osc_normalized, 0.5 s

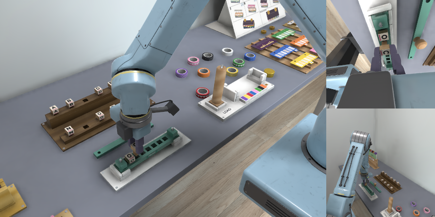R 382 357 71, 0 0 -100, 100 0 0, 19. Camera -8 635 575, 57 -52 -63, -67 -74 1

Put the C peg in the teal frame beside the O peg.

[0.002, 0.003, -0.031, 0.000, 0.000, 0.000, 1.00]
